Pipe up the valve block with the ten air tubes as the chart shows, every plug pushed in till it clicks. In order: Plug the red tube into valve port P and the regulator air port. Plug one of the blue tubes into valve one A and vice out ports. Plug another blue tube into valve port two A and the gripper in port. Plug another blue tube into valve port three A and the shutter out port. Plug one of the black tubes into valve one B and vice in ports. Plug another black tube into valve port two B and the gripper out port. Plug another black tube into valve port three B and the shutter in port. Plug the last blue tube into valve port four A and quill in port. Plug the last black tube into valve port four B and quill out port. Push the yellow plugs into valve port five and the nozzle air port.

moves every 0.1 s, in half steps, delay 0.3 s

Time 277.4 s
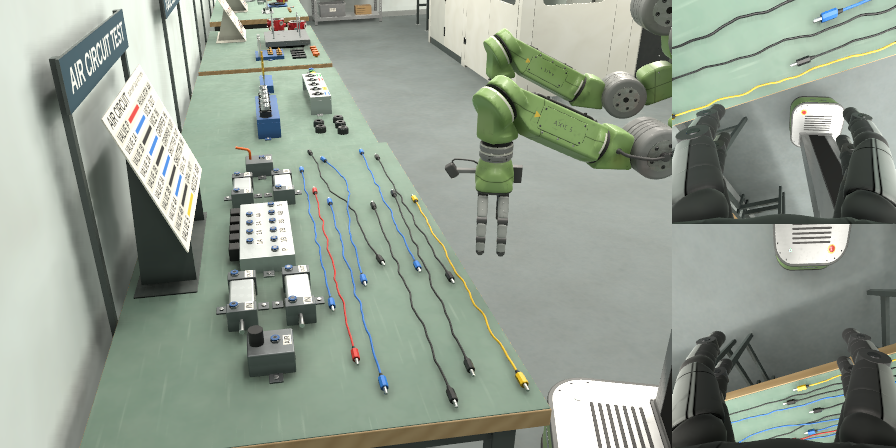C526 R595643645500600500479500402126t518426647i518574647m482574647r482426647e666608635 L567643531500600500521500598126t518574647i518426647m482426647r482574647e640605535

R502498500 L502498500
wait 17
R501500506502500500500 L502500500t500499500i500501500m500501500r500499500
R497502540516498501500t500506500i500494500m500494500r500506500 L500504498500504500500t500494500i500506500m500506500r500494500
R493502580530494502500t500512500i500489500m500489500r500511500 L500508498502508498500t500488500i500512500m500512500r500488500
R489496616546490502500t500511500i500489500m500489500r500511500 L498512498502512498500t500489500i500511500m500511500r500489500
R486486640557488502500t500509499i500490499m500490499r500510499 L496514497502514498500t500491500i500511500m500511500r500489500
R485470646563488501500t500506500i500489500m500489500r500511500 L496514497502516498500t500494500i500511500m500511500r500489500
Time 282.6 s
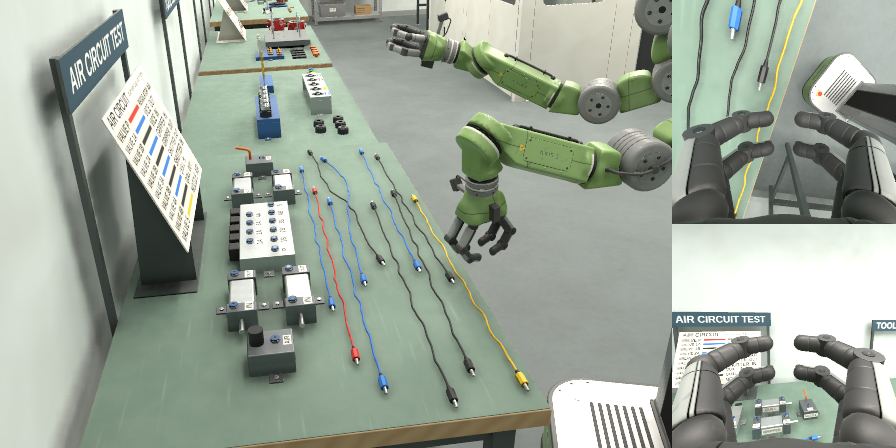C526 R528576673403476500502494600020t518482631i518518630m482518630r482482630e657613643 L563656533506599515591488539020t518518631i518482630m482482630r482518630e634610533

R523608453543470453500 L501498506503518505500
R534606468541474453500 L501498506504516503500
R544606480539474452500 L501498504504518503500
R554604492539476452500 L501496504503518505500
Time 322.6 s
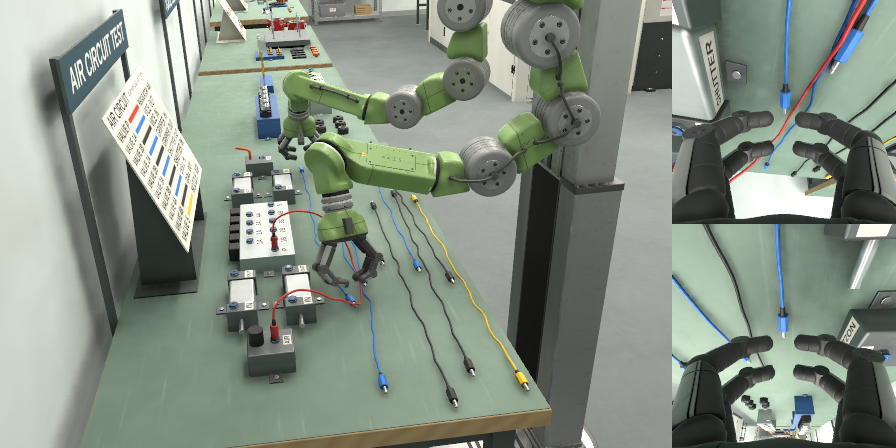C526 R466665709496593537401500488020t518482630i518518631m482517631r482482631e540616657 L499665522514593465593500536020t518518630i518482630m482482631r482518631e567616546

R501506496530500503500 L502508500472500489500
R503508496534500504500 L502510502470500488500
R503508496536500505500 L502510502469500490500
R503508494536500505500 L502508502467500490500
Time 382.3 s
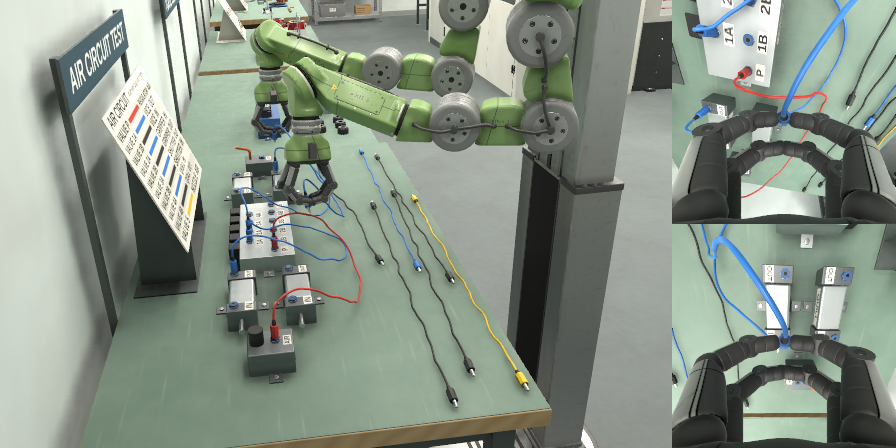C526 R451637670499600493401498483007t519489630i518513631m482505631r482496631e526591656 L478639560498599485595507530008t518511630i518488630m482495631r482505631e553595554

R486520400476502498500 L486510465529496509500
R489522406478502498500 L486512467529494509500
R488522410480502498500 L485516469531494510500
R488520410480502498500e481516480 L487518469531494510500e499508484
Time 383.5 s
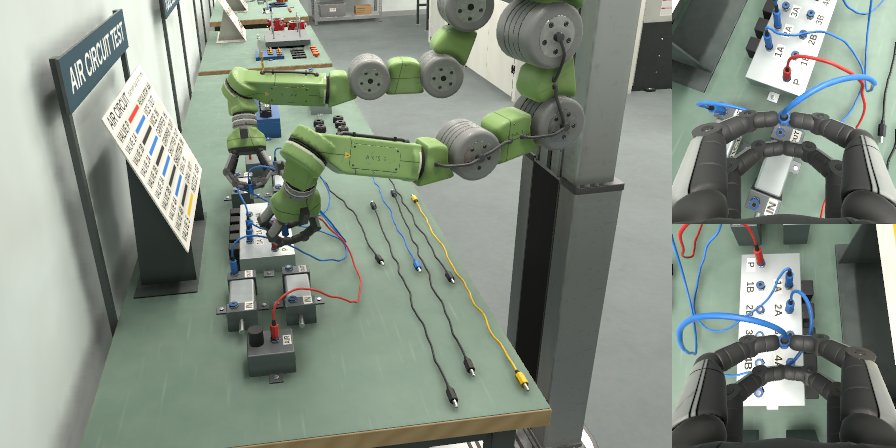C526 R442649604507585448401501487007t519489630i518513631m482505631r482496631e515592641 L468648542477585547590500544008t518511630i518488630m482495631r482505631e555603537

hold
R504500503
hold
hold
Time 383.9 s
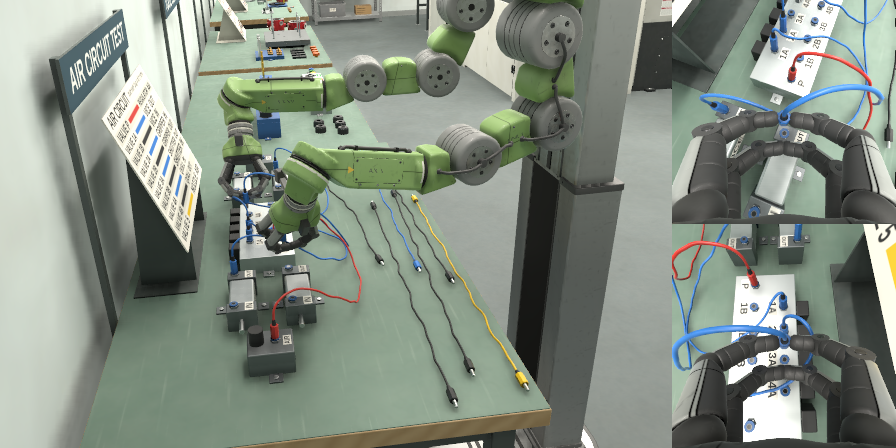C526 R441650597508582443401501488007t519489630i518513631m482505631r482496631e513592640 L467650541474582551589500545008t518511630i518488630m482495631r482505631e555605535

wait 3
R502498502 L504498503
hold
hold
L502498502
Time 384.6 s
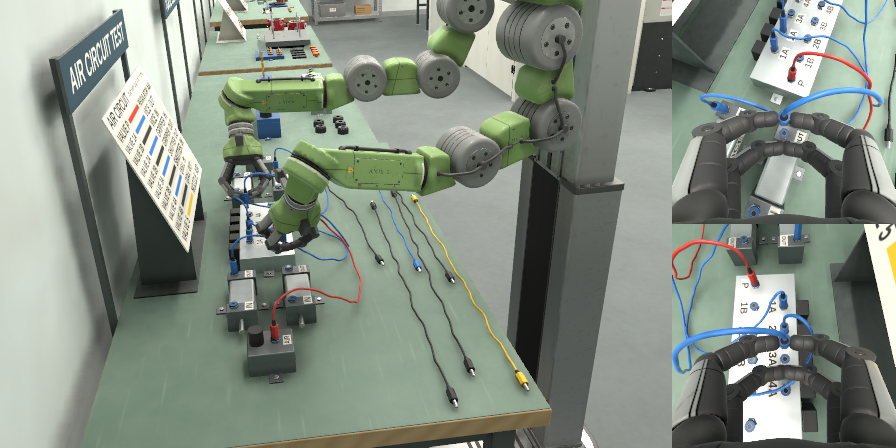C526 R441651597508582443401501488007t519489630i518513631m482505631r482496631e513592640 L467650541474582551589500545008t518511630i518488630m482495631r482505631e555606535

hold
R504500503 L502500500
R502508509 L505508495
R501516514 L508516489
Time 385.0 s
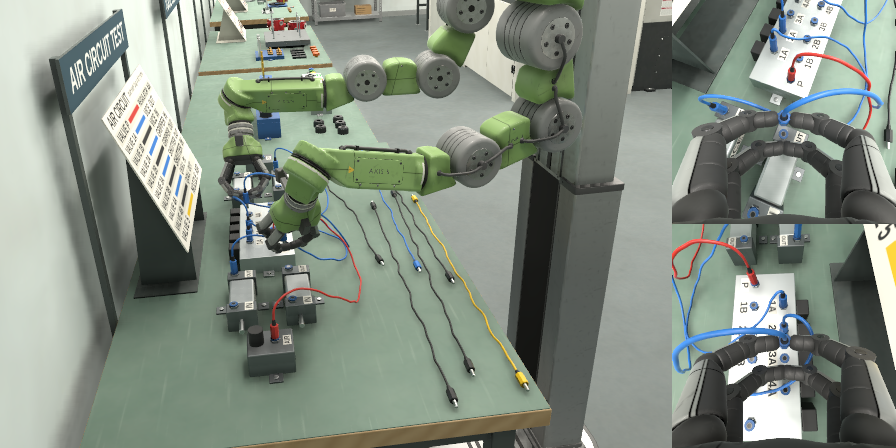C526 R441650597508582443401501488007t519489630i518513631m482505631r482496631e513592640 L467650541474582551589500545008t518511630i518488630m482495631r482505631e556606536

R501524518 L511524486
R503530519 L511530486
R504528513 L508530491
R503524507 L502524498
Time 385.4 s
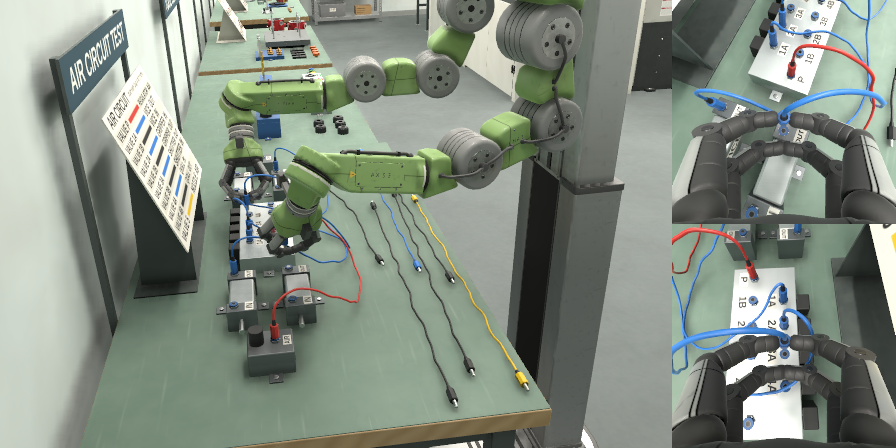C526 R441652599508582443401501488007t519489630i518513631m482505631r482496631e513593640 L467651540474582551589500545008t518511630i518488630m482495631r482505631e556607535

R502520502502500502500 L502520500
R502520500 L504520501
R502516498 L502516500
R504512501 L502510500
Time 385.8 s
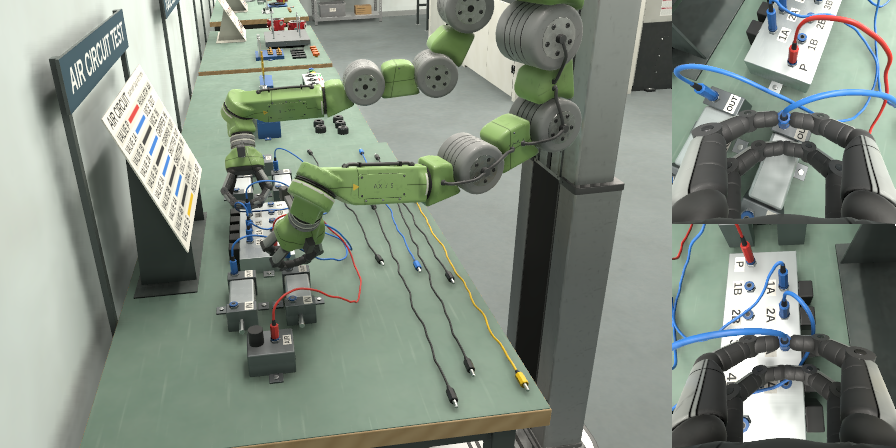C526 R441659602508582443401501488007t519489630i518513631m482505631r482496631e512595642 L468658538474582551589500545008t518511630i518488630m482495631r482505631e557609535

R504508501 L504508501t500491495i499515491m500516489r500484489
Lt500489493i499518489m500519486r500481487
Lt500487492i499520487m500521484r500479484
Lt501486491i499523485m500524482r500477482
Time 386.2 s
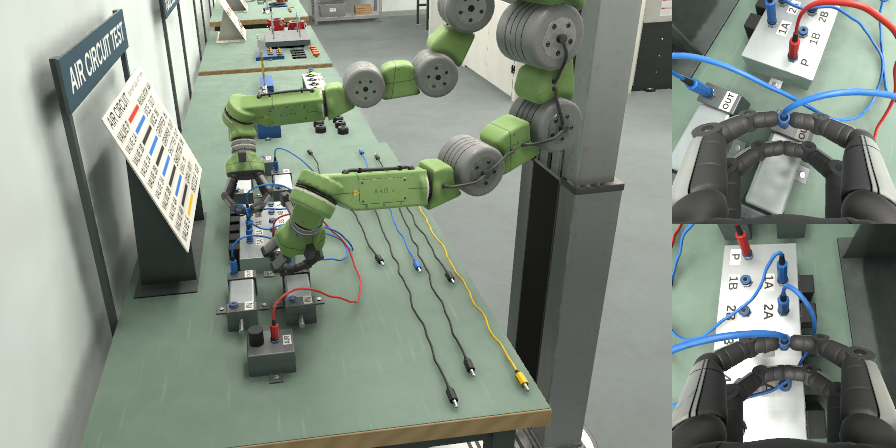C526 R440662601507582443401500488007t519489630i518513631m482505631r482496631e512597641 L469661538474582551589500545008t518511630i518488630m482495631r482505631e557610535

R504506501 L502506502t501483488i499526481m500527477r500474478
R504512501 L502512502i499527480m500527476r500473477
R504518501 L502516502
R504520501 L502518502t499483488
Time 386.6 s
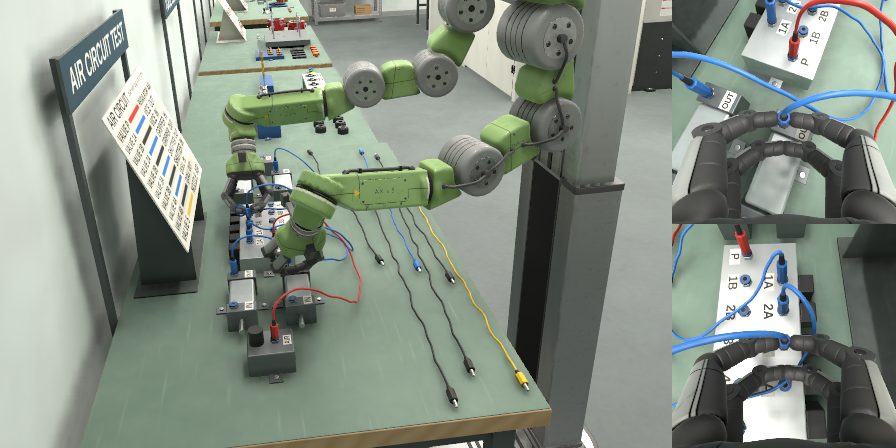C526 R440662601507582443401500488007t519489630i518513631m482505631r482496631e512597641 L468661538473582551589501545008t519511630i518488630m482495631r482505631e557610535

R504524499 L504522503498500498500
R504526499509500498500 L504524503493500495500
R504526501514500499500 L502524502488500490500
R504526503520500500500 L502522502482500489500
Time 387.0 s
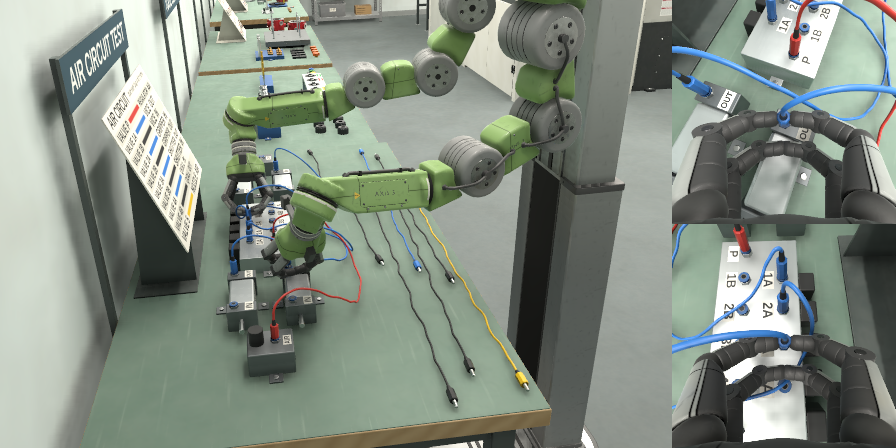C526 R440663601506582443401499488007t519489630i518513630m482505631r482496631e512597641 L468662538473581551589501545008t519511629i518487630m482495631r482505631e556611535

R504524503520502500500 L502518500482500489500
R505522505513502498500 L502520500487500492500
R503522505507500497500
hold
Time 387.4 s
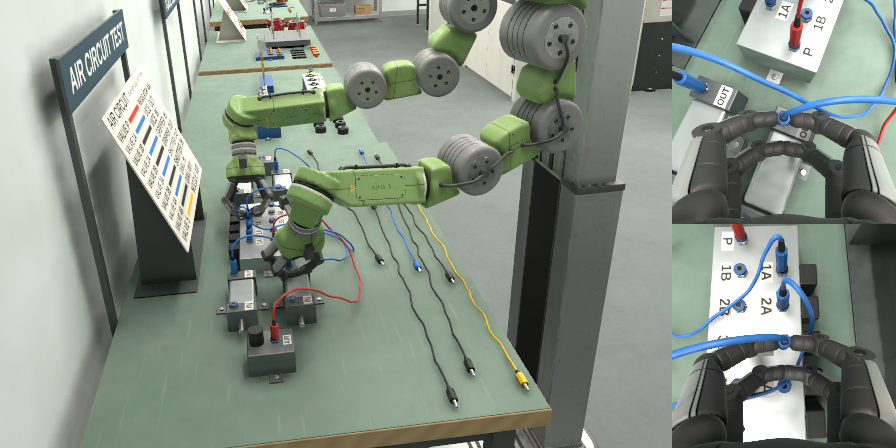C526 R440664601505587451401499488007t519489630i518513630m482505631r482496631e512597639 L469664538476587543589502545008t519511629i518487630m482495631r482505631e555610536

hold
R504516503502500498500t499517489i500474482m500475480r500525479 L502514500498500498500t500491495i500515492m500516490r500484490
R504508503500500500500t499508494i500485491m500488490r500512490 L502508500500500500500t500499500i500501500m500501500r500499500
R504504501t500498499i500499499m500505498r500495498 L502504502t500501500i500499500m500499500r500501500
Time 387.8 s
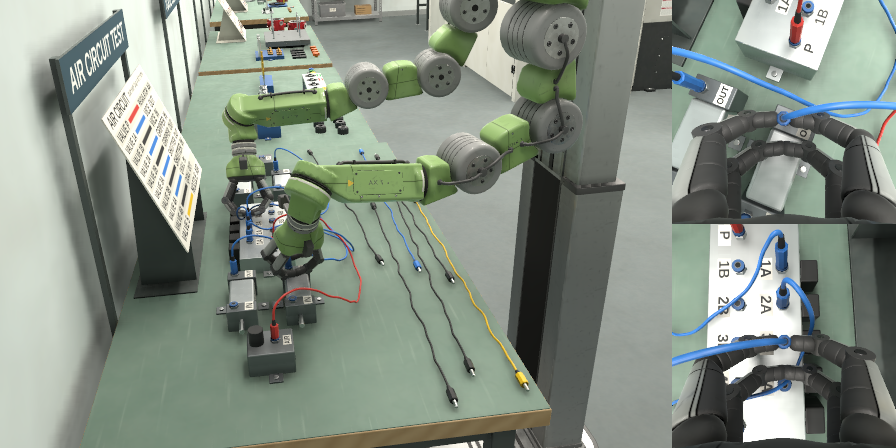C526 R440664602504589454401499488007t519489630i518513630m482505631r482496631e512597638 L469664538478589541589502545008t519511629i518487630m482495631r482505631e555610536

R504502501t500495501i500504501m500511500r500488500 L502500502t500502500m500499499
R504500501t500495501i500506501m500512501 Lt500502500i500498500m500499499r500501499
R504496503t500496501i500505501m500511501 L504496503t500502499i500497500m500498499r500502499
R505484507t500499500m500508501 L504492501t500506501i500495501m500492500r500509500
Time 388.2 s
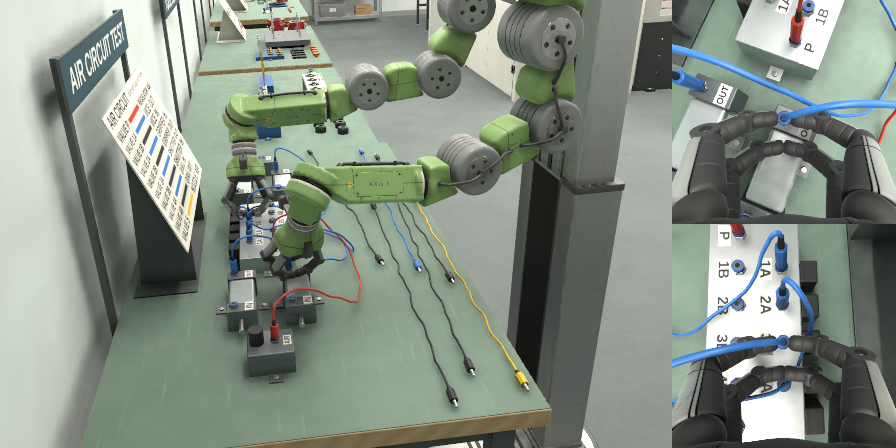C526 R440665601504588454401498488009t519487629i518512629m482507629r482493629e514597639 L468664537477588541589502545010t519513629i518487630m482493632r482507632e556610537

R503472515i500500501m500502501 L507488497t499505501i500497501m500491500r500509500
R503462527502500502500i500499500m500498500e504494511 L508482491t499501501i500500501m500493500
R505454540504500501500m500497500e505494515 L508476489t500498501i500501500
R512454565508500501500 L508470489498500500500e497494495
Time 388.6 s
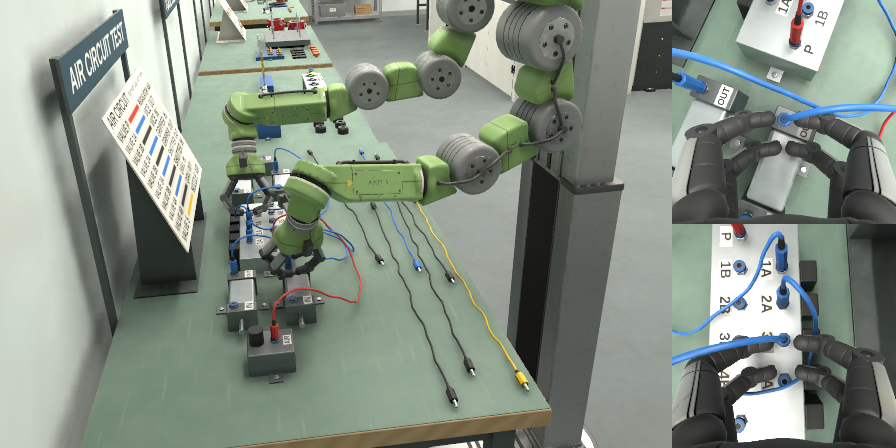C526 R440663602504589454401499488019t519483630i518517630m482519630r482484631e514597639 L468663538478589541589502545017t519516629i518484630m482490631r482510631e556610537

R522460589514498501500i500501500r500499500 L508464489r500501500
R529464607518498501500 L508454491494502497500
R530462615520498502500 L507448493489502494500t500501500i500499500m500499500r500501500
R529460619522498502500 L510442500483504493500
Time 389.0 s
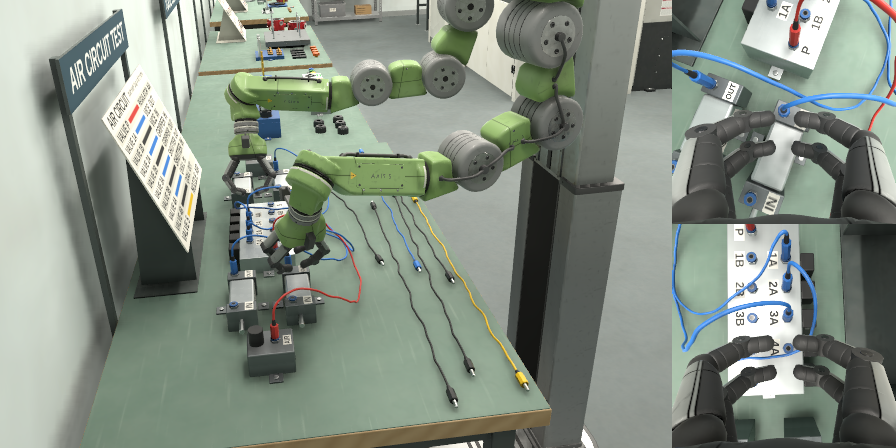C526 R441655611503590457401497488017t519483630i518517631m482518630r482484631e517596642 L470658535478589540589502545018t519517631i518483631m482484631r482516631e557608536

R529462617522498500500t500499500m500501500r500499500 L517440507477506492500
R529464619522498500500 L533456520476506489500
R529468619522498500500 L549476531476506489500
R532478622522498500500e503490515 L558494537476506489500e531508528
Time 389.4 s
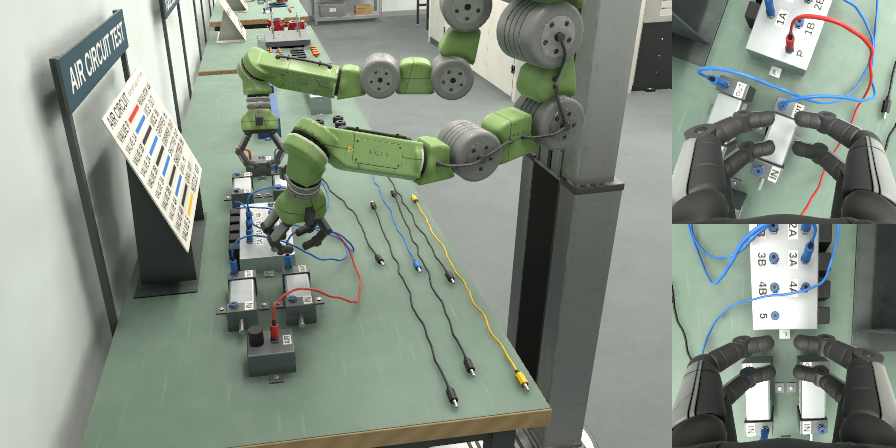C526 R447645639501596472401497487018t519483630i518518631m482517631r482483631e523593649 L472646534482593532590503543019t519518631i518483631m482483631r482517631e556603537

R533492620522498502500e503494515 L562504538476504489500e534520527
R532508622522498502500e508496514 L564512540478504488500e536520525
R531518620524500502500e507494516 L562514540478506488500e535518521
R532528616524500502500e510496512 L560520538477506490500e535516519
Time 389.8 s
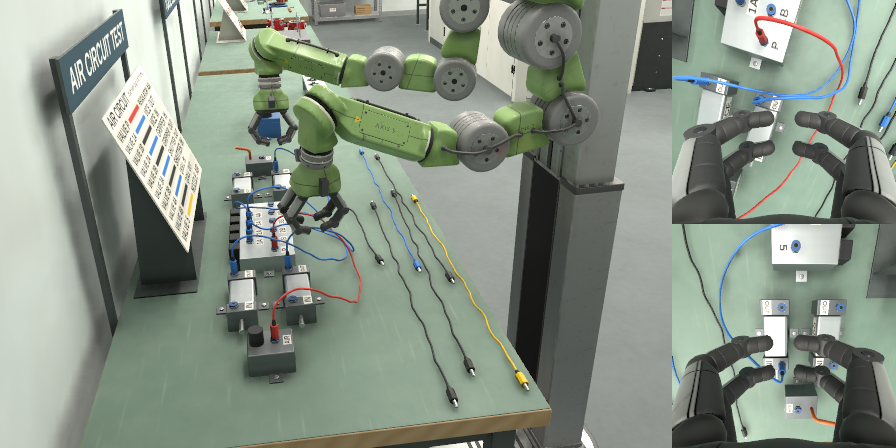C526 R452640662500599485401498485019t519482630i518518631m482518631r482482631e527591655 L481642539489598517592504539019t519518631i518482631m482483631r482517631e561601542

R528532613522498504500 L558526537479504490500
R526530600520498504500 L551528532481504490500
R524530588518498503500 L544528526483504491500
R521530583518498503500 L538528523483504491500
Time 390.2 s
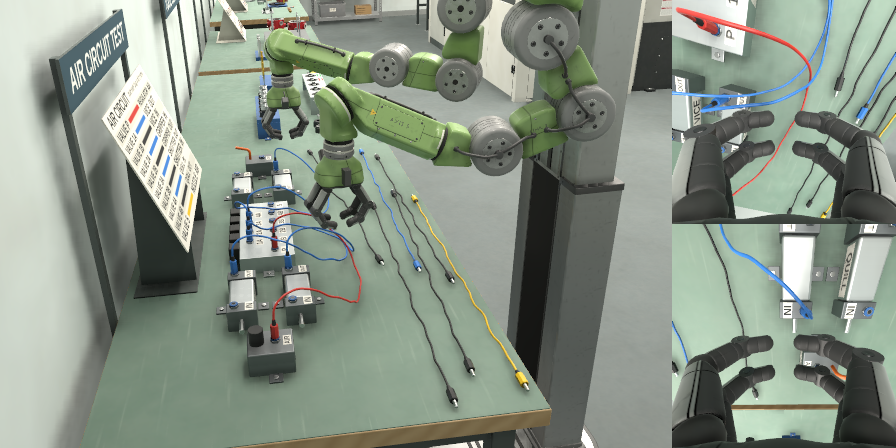C526 R458644688499600501401499485019t519482630i518518631m482518631r482482631e531590660 L494644547496600500593504535019t519518631i518482631m482483631r482517631e570605547

R521532583518498503500 L536532523483504491500
R521532583518500503500 L537534521485504493500
R522532581518500503500 L537536521485504493500
R522530581518498501500 L535536521485502493500
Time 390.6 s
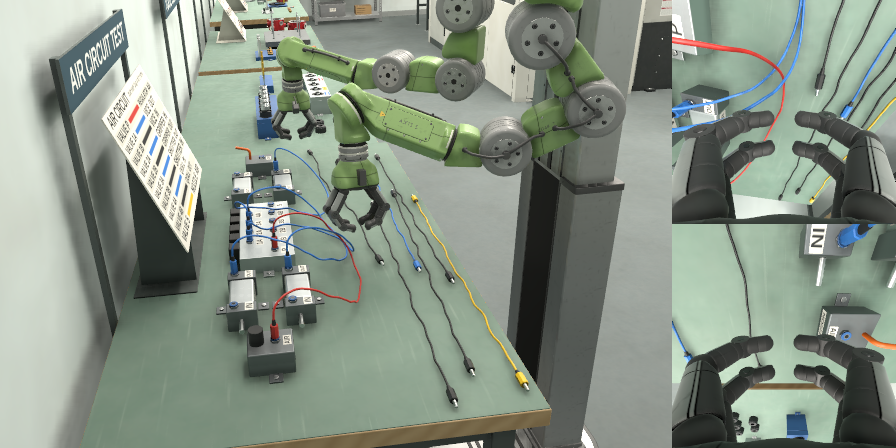C526 R463651711496599514401499483019t519482630i518518631m482518631r482482631e533595665 L504651554503599484595502532019t519518631i518482631m482483631r482517631e576607549

R522530581520498502500 L533536520485502493500
R521530583520498504500 L531534520487504494500
R522530579518500503500 L527530517487504494500
R517522564514500503500 L521520510491502496500
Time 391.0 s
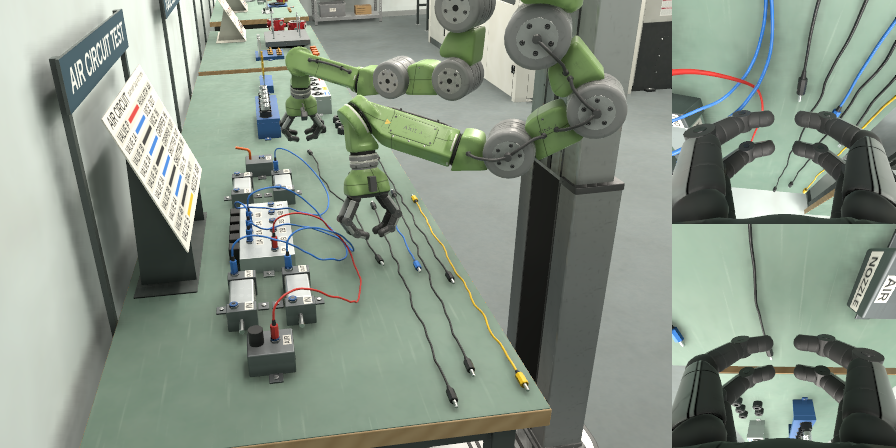C526 R468658730495597525402500482019t519482630i518518631m482518631r482482631e534600670 L512659559508596472595501530019t519518631i518482631m482483631r482517631e579608550

R512516545510498502500 L513512505
R506506521508498503500 L508506501498500500500
R503500505
R502498498502500500500
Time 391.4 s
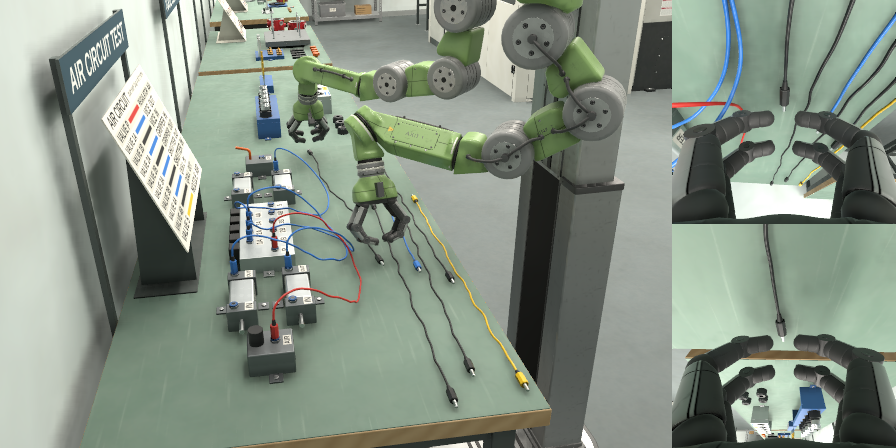C526 R471664746494594535402500482019t519482630i518518631m482518631r482482631e535603674 L516665562510593464596500527019t519518631i518482631m482483631r482517631e579609551

hold
hold
hold
hold
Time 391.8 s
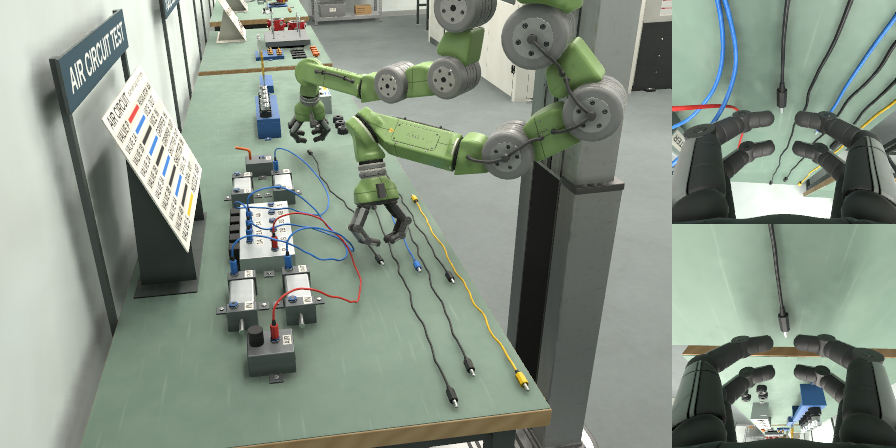C526 R472665747493593537402500481019t519482630i518518631m482518631r482482631e536604675 L517665562510592463596500527019t519518631i518482631m482483631r482517631e580609551

hold
hold
R501496496 L503500496
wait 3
R502500498506500501500 L502500498494500497500
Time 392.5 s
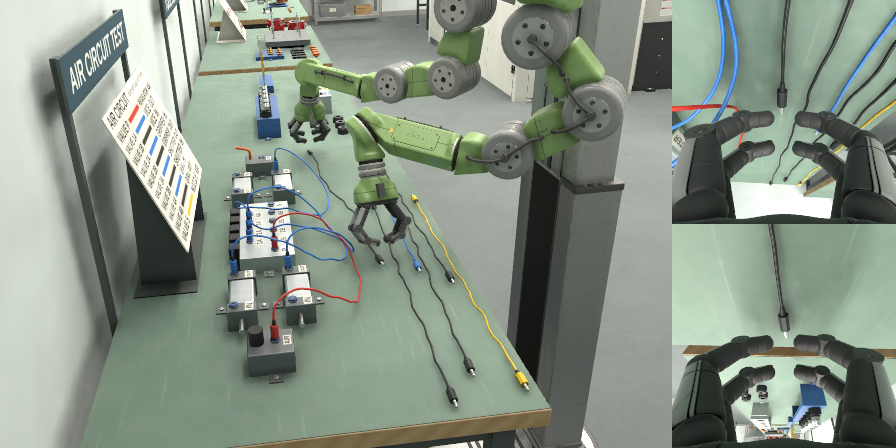C526 R471665747493593537402500481019t519482630i518518631m482518631r482482631e536604675 L517665562510592463596500527019t519518631i518482631m482483631r482517631e580609551

R503502496513498505500 L502502498489500496500
R503504494523496506500 L500506500479500494500
R501506496529496507500 L500508500471500493500
R501508496533496508500 L498508502469502492500
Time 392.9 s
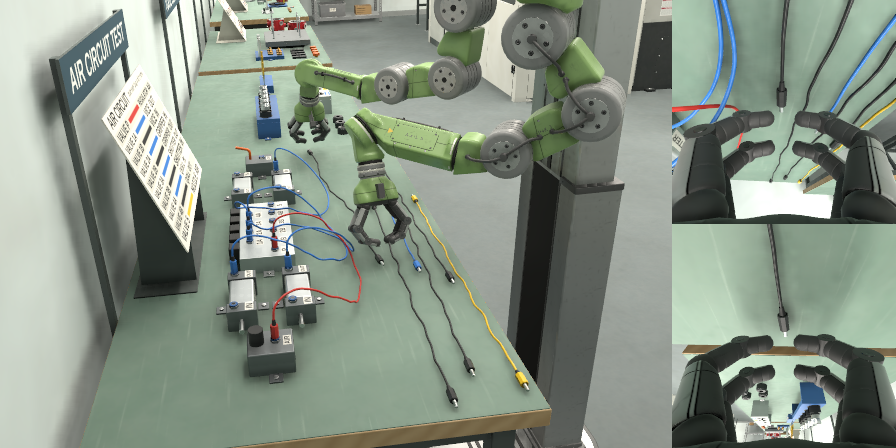C526 R471665747492592540402500481019t519482630i518518631m482518631r482482631e536605674 L517665562512591461596499527019t519518631i518482631m482483631r482517631e579609551

R503508494535494508500 L497508504469502492500
R503508494535494507500 L500508502467500492500
R503508494533494506500 L502510502467500492500
R503512494533496508500 L500514502469502492500
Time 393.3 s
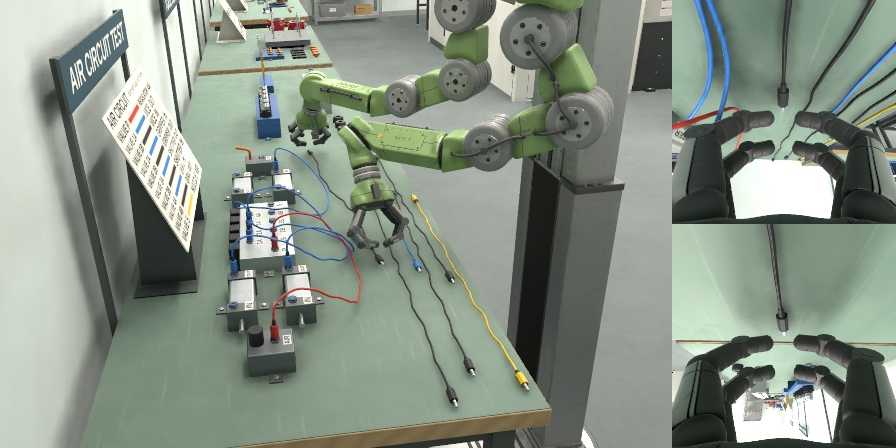C526 R471667747486580558402499478019t519482630i518518631m482518631r482482631e542612667 L516667562517580442596499527019t519518631i518482631m482483631r482517631e572607556

R501516494531496508500 L500516502473502493500
R501518494521496506500 L502518500482500497500
R503518496511498504500t500503500i500497500m500497500r500503500 L502518500t500496500i500503500m500503500r500497500
R503514496t500505500i500495500m500495500r500505500 L502516498500500500500t500494500i500505500m500506500r500494500
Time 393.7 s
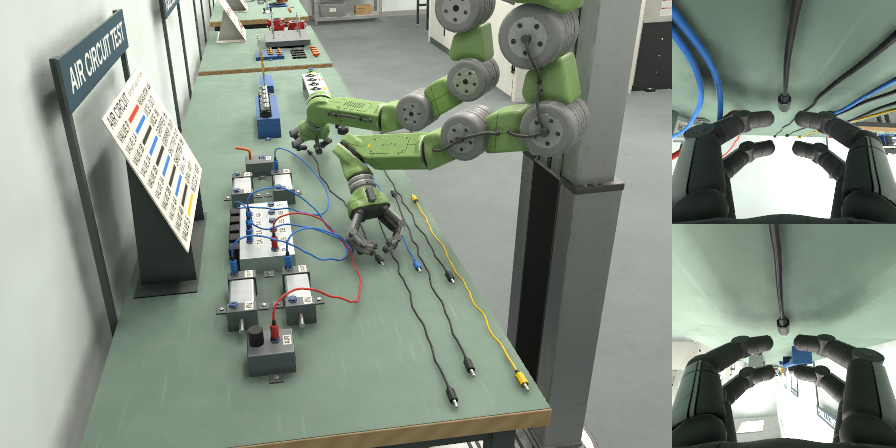C526 R471669747480564574403500474019t519482630i518518631m482518631r482482631e548619660 L516669562521562425596499527019t519518631i518482631m482483631r482517631e562604565

R503510496i500495500m500495500r500505500 L502510498i500505500
R502504498t500503500i500495500m500495500r500505500 L502504498t500496500i500505500m500506500r500494500
Rt500498500i500499500m500495500r500505500 Lt500499500i500501500m500506500r500494500
Rm500495500r500505500 Lt500502499m500506499r500494499
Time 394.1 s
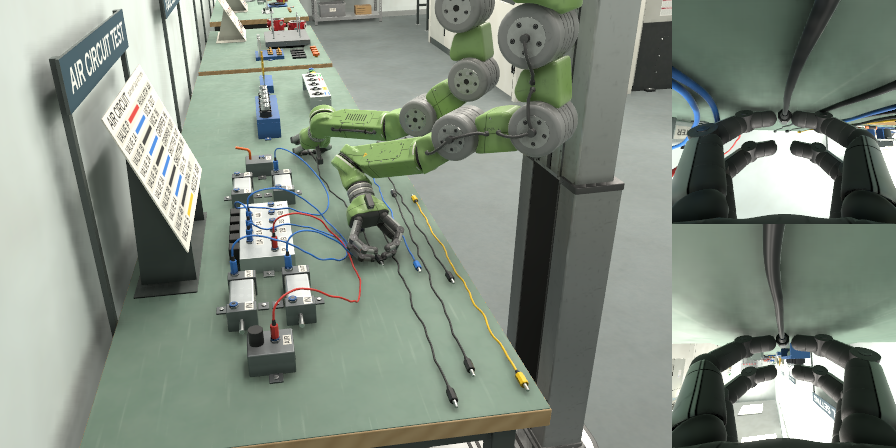C526 R471672746477557579404499473012t519486630i518514631m482515631r482485631e550622658 L516673562522557421596500527012t519514631i518485631m482486631r482514631e559606568

Rm500495500r500506499 Lm500506499r500494499
Rm500495500r500506500 Lm500506500r500495500
Rt500504499i500495497m500496497r500505497 Lr500495500
Rt500511495i500484491m500486490r500513490 L504502499m500506499r500494499
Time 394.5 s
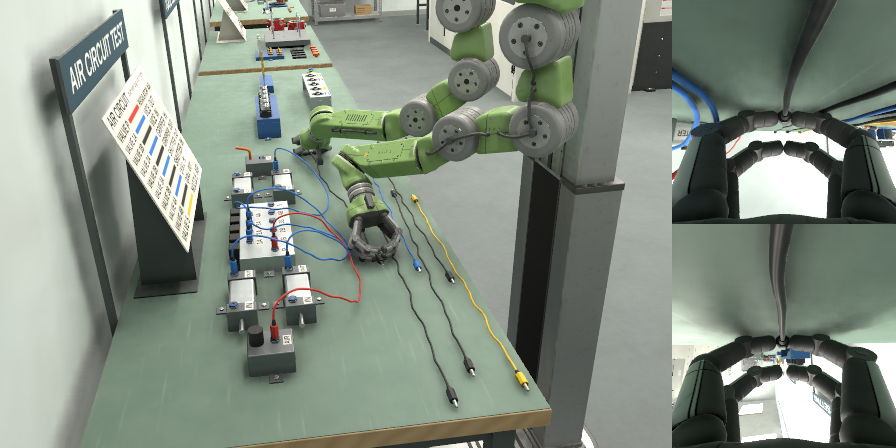C526 R471673746477557579404499473012t519485630i518513631m482509631r482491631e550622658 L516673562522558421596500527011t519514630i518487631m482493631r482507631e559606568

Rt500517489i500476482m500478481r500522481 Lt500492497i500510495m500512492r500488492
Rt500517488i500475481m500476480r500523480 Lt500485492i500521487m500522482r500478482
Rt500518488i500473481m500475480r500525480 Lt500480487i500527479m500528473r500472473
R503492496 L502494498i500526480m500528474r500472475
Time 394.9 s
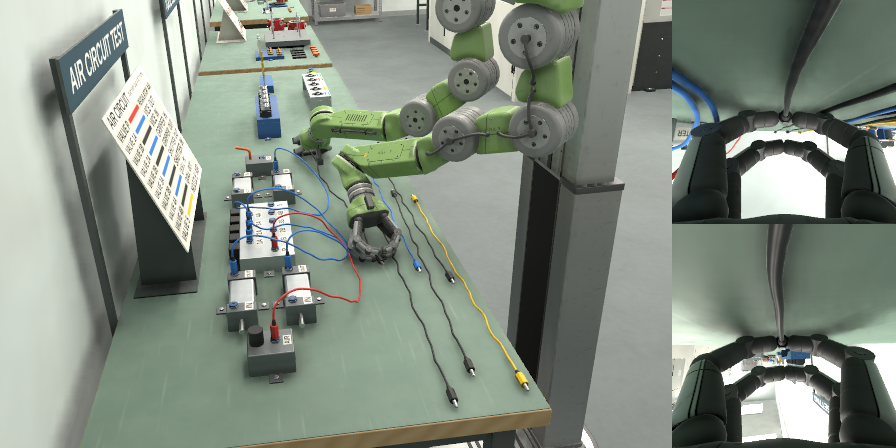C526 R471673747477557579404499473008t519487630i518511630m482506629r482495629e550622658 L516673562522558421596500527012t519515630i518487631m482494633r482506633e559606568

R503484496i500473480 L500486500m500527476
R501478496t499517489i500475482m500478483r500522483 L500482500t499483489i500525482m500526479r500474479
R503478496t499513492i500480487m500482488r500517488 L502482500t499487492i500521487m500522484r500479485
R502482498t499509495i500485491m500488493r500512493 L504484501t499490494i500516491m500517489r500484489
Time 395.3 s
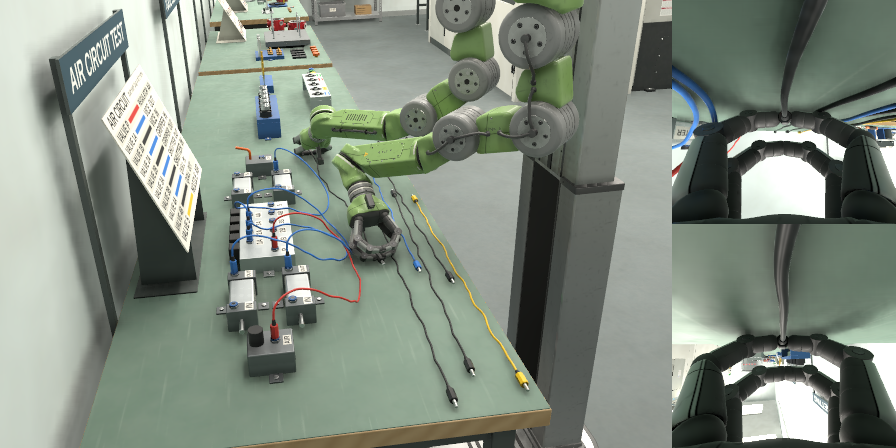C526 R471672746477557579404500473007t519487630i518511630m482505629r482496629e550622658 L516672562522558421596500527008t519512630i518489630m482495631r482505631e559606568

R502488498t500508495i500486492m500489493r500511493 L502490500t500491495i500514492m500515490r500485491
Rm500489493r500511493 L502496498
hold
hold
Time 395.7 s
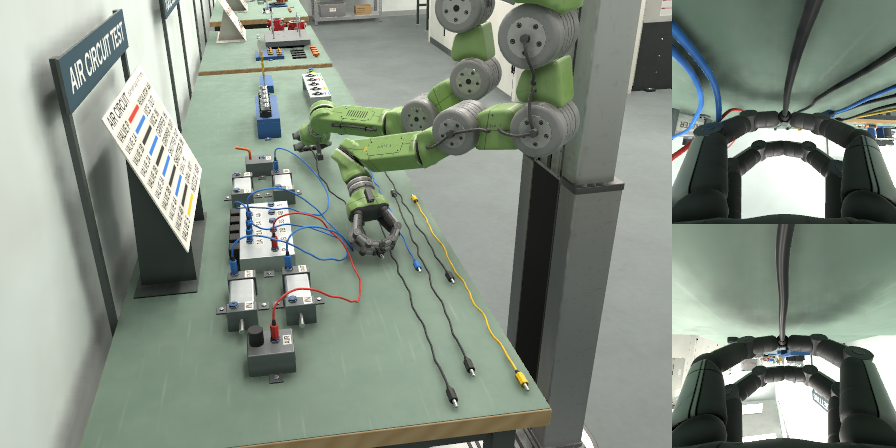C526 R471669746477557579404499473007t518487630i518511631m482505629r482495629e551622657 L516669563522558422596500527008t518512630i518488631m482495631r482505631e559603568

hold
R503488494 L500494500
R503476484498500500500 L500488500
R500462455489506502500 L496480497504500503500
